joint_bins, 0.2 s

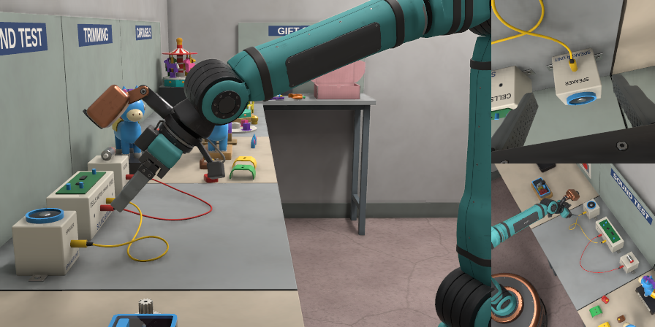R joints -14 -3 113 -22 32 33, 737 125 125, 67 -4 -75, 6 100 0, 85. Camera 595 1061 389, -6 -97 -22, -100 6 0

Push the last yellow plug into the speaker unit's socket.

done
